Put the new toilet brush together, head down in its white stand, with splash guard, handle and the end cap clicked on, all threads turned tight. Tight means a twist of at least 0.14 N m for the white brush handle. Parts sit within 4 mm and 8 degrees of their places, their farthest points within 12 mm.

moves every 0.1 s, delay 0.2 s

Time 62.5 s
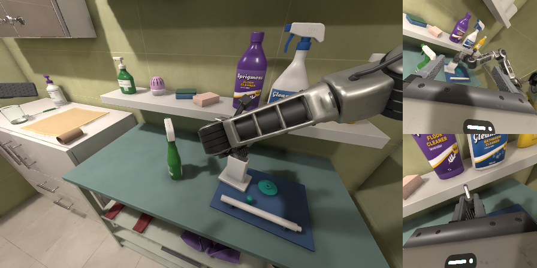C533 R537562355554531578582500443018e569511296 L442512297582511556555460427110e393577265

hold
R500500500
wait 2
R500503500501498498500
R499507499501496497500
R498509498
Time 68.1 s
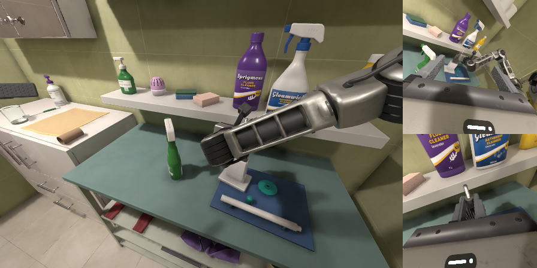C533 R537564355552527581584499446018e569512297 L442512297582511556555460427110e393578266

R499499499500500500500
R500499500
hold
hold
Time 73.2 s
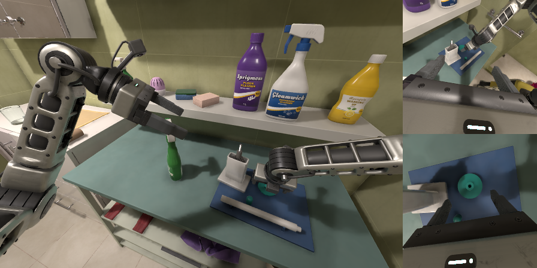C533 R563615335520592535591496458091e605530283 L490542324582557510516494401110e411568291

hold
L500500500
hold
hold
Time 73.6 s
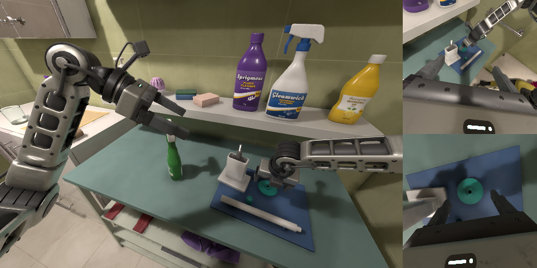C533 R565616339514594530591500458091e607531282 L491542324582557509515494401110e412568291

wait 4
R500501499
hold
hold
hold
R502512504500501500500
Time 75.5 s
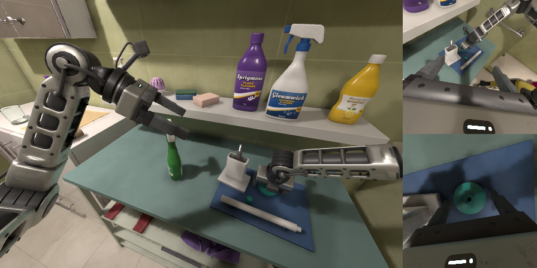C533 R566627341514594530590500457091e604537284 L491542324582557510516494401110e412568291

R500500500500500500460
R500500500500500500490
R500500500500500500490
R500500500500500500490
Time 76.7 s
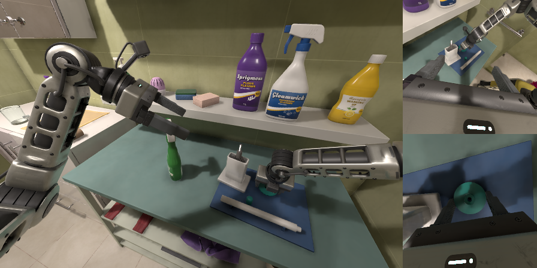C533 R566624341515594530591499458070e604536284 L491542324582557510515494401110e412568291

R488448504497489500500
R484449505498488500500e498477497
R480450506499487500500e494476499
R475452508500485501500e491480502
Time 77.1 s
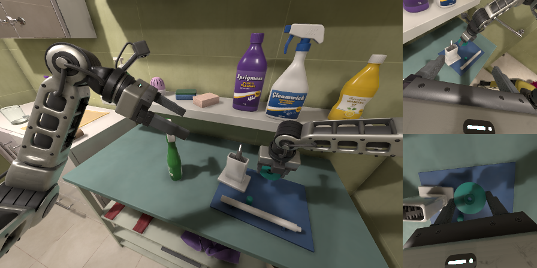C533 R563603343512596527596496471070e606526282 L491542324582557510515494401110e412568291

R471454511502484501500e489482504
R468458513503485501500e485484507
R467464514503486502500e483488509
R468470514502487502500e483491509
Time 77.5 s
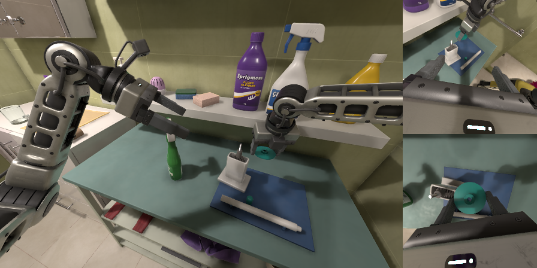C533 R552582346505596529600497492070e602516282 L491541324582557510515494401110e412568291

R472476513502489501500
R476482511502492501500
R485490507502495501500
hold
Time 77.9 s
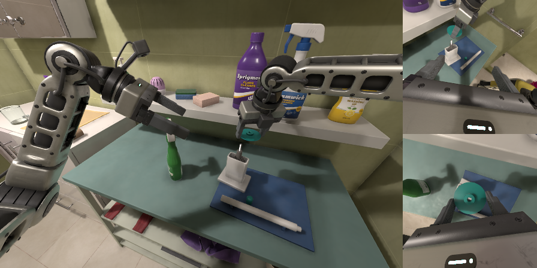C533 R539568352497595532599499512070e595512286 L491542324582557510516494401110e412568291

hold
hold
hold
hold
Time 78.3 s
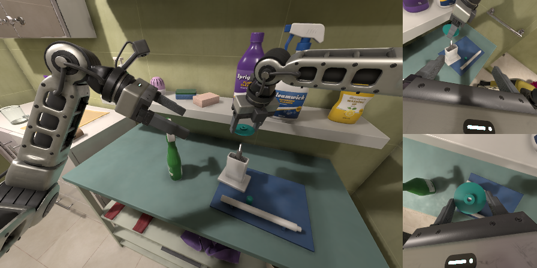C533 R535566354495594534599500516070e592511288 L491542324582557510515494401110e412568291

hold
R501509499
R501518499
R501522499500499500500
R500521498
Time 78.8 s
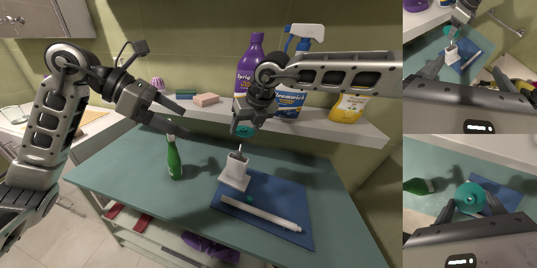C533 R535568353495594534599500516070e593512288 L491542324582557510515494401110e412568291

R500517498
R500513499
R500508500
R500504500
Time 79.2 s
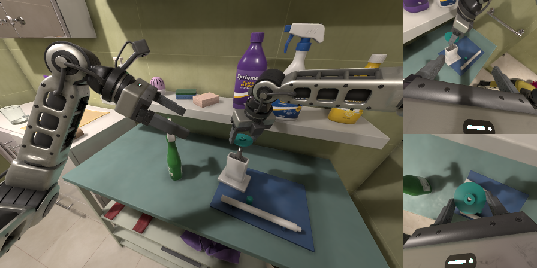C533 R535576353494594534599500517070e594516288 L491542324582557510516494401110e412568291

R500504501
R500505501
R500506501500499500500
R500506500
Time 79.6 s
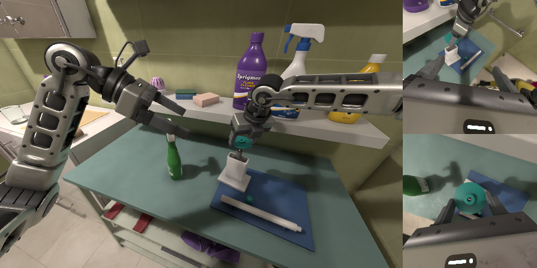C533 R536579353494594534599500517070e594517289 L491542324582557510516494401110e412568291

R500504500
hold
R500500500
hold
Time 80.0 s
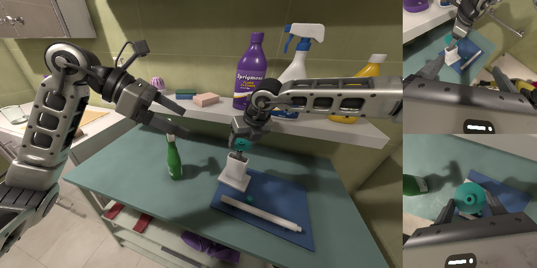C533 R535581353494594534598500518070e594518289 L491542324582557510515494401110e412568291

R500501500
R500507500
R500513500
R500514500
R500511500
R500506500
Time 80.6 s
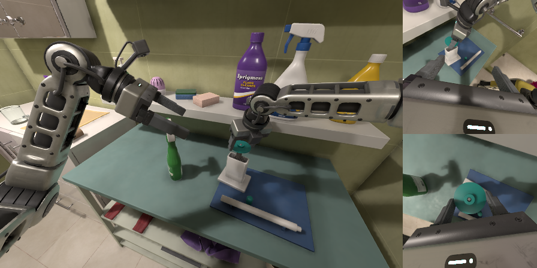C533 R536584353494594533598500518070e594519289 L491542324582557510515494401110e412568291

hold
hold
R500501500500500500521
hold
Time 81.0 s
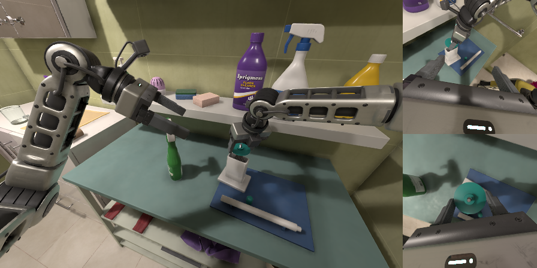C533 R536586353494594534598500518070e594521290 L491542324582557510515494401110e412568291

hold
hold
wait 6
R501484494499500500500e501488496 L500500500500500501460
R500469487498501499500 L500500500500500501460
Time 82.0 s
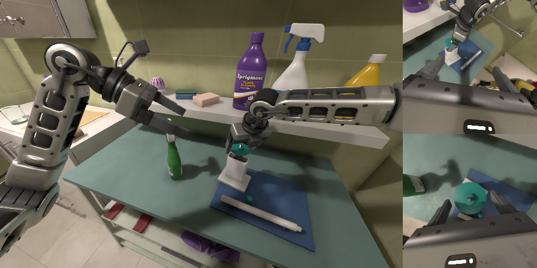C533 R535586353494594534598500518091e594521290 L491542324582557510515494401110e412568291

R496460480496501499500 L500499499500500500460
R491459474493501499500 L500500500500500500466
R489458472491502499500
R489458469491502499500 L500500500
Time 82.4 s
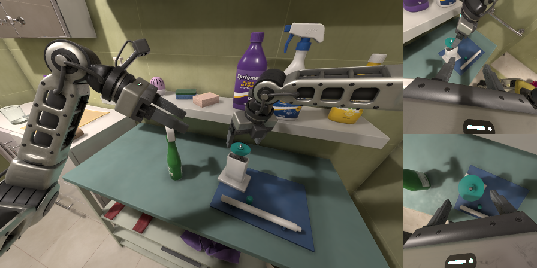C533 R535573347495595530599500517091e594514287 L491541324581557510516494401050e412568292

R490459468491501499500
R491460467491500499500 L502501500
R491461467492500499500e494479492 L512511499499503502500
R491462466493500499500e494478490 L524523498498505505500
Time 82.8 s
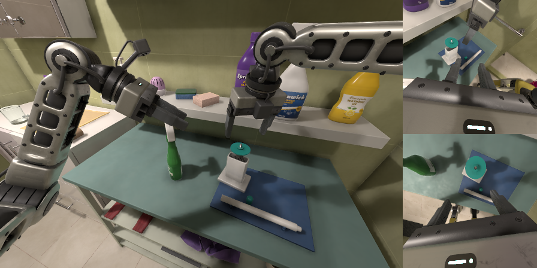C533 R530555333497598517599500515091e592505285 L491541324581558510516494401040e412568292

R492463465493499499500 L533531497498507508500
R493464465493499499500 L537535496499507509500
R493466467494500499500 L537537495499508510500
R493470470495500499500 L535539494499508510500
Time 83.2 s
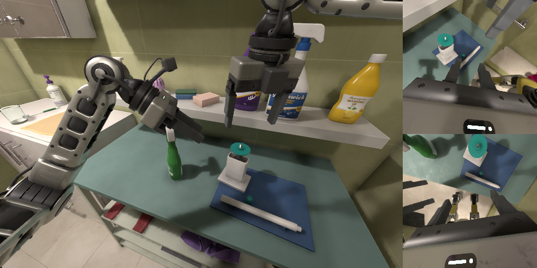C533 R527539319498600507599500516091e590497281 L502552323577564502508493401040e418569294

R495475474496500499500 L534539493500509510500
R497480479e496488491 L533540493500509510500e529506503
R498488487 L531541493501509510500
R499497495499500500500 L530543493502510509500
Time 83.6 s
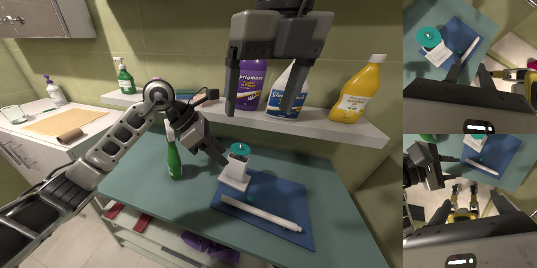C533 R524526306500600501599500516091e588491278 L517568320566575492496492400040e429570297

L529543494503510509500
R500501502 L527544494503511509500
L526544495504511509500
L524545496504511508500
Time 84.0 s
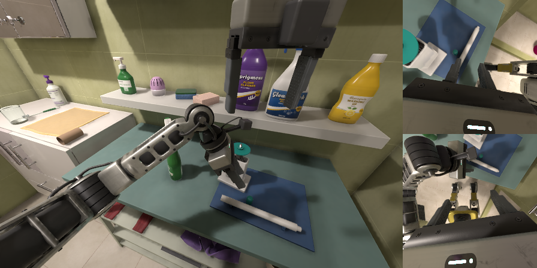C533 R524524304500600500599500516091e587489276 L530587317553584485482494402040e441572297

R500500500 L521542498505511507500
L518538499505511506500
L515533500506509506500e524502495
L512527501505507505500
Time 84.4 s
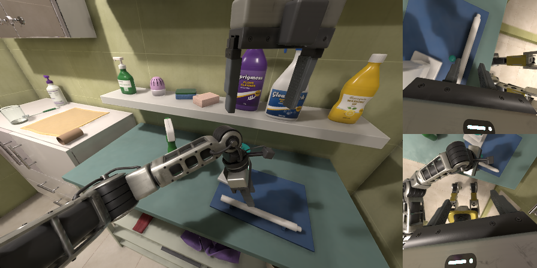C533 R524524304500600500599500516091e587489276 L540606316539590483466497406040e453573297

L507516500503505502500
hold
hold
hold
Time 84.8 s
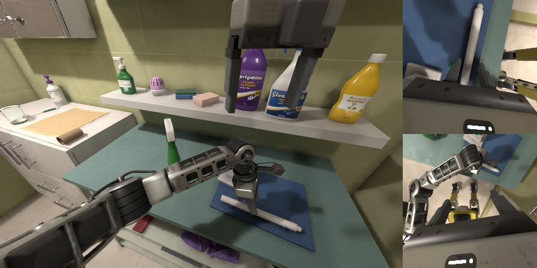C533 R524524304500600500599500516091e587489276 L544615316533593484457500410040e461573295

hold
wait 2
L504511499
L509522498500499500500
L510524497
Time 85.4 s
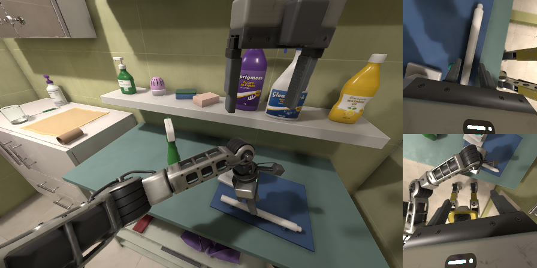C533 R524524304500600500599500516091e587489276 L544615316533593485458500409040e461573295

L507518497
L503510498
hold
hold
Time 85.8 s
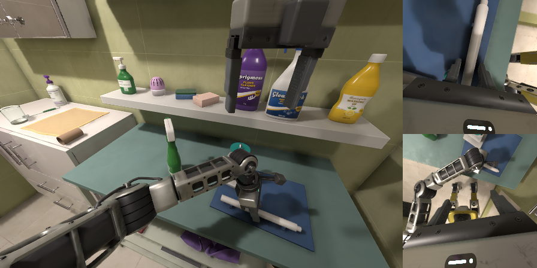C533 R524524304500600500599500516091e587489276 L547624315533593485458500409040e464575293

hold
L500500501
hold
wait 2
L500500500500500500460
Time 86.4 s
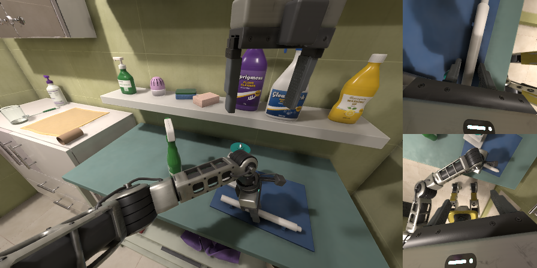C533 R524524304500600500599500516091e587489276 L547625315533593485458500409040e464576292

hold
hold
hold
hold
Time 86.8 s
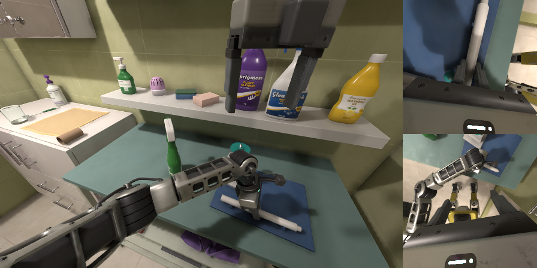C533 R524524304500600500599500516091e587489276 L547625315533593485458500409020e464576293

hold
L505485501502495496500
L510470503503491492500
L512462505503488489500
L514462507503487488500
L515463509504487487500e495503499
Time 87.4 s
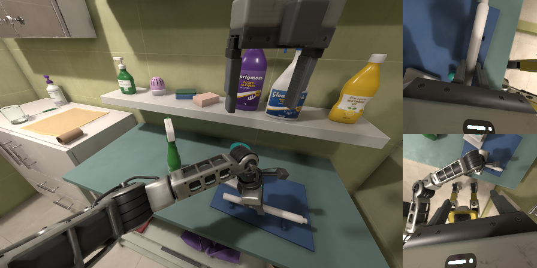C533 R524524304500600500599500516091e587489276 L550616316541591491467506406020e462576293

L515465510505487487500
L514467511504488486500
L514467512504488485500
L512468512504489485500
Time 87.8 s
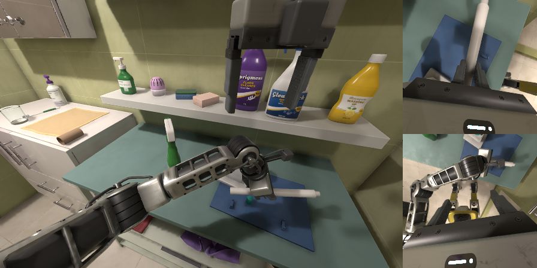C533 R524525304500600500599500516091e587489276 L556601320558581506488516402020e459576293

L511468513505489485500
L510469514504490485500
L509469514504491484500
L507469514504491483500
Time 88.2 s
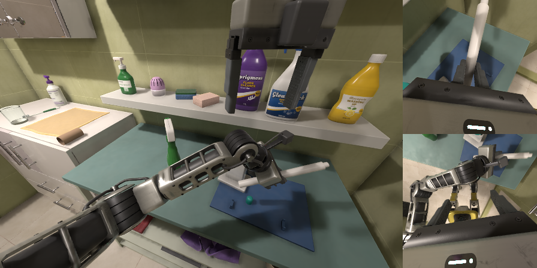C533 R524525304500600500599500516091e587489276 L561587326572566521508523403020e458578293

L505470515504492483500
L503470515504493483500
L500470515504494482500
L498470515504495482500
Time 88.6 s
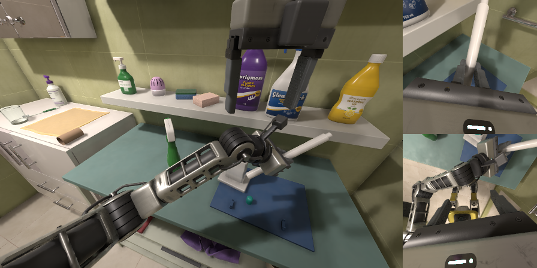C533 R524525304500600500599500516091e587489276 L564574332583545534526524406020e458580291

L495471516504495482500
L492472516503496482500
L489473516503497481500
L486474516503497481500
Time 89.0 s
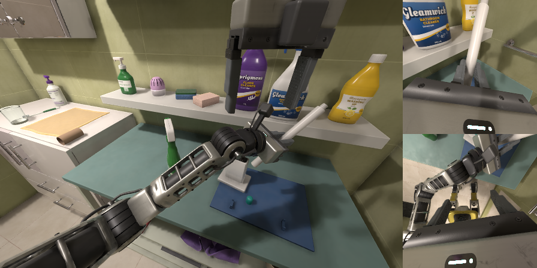C533 R524525304500600500599500516091e587489276 L563561338588520543539520410020e457584288

L483476516503497481500
L478479517503497481500
L474482518503497482500
L471486517503497483500
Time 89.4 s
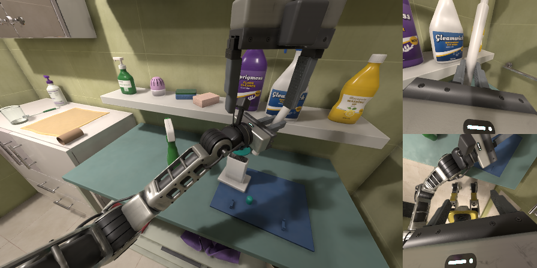C533 R524525304500600500599500516091e587489276 L556550345588493547547512413020e454587286

L469490515502497484500
L470495514502497487500
L473499512502497490500
L483499507501498494500
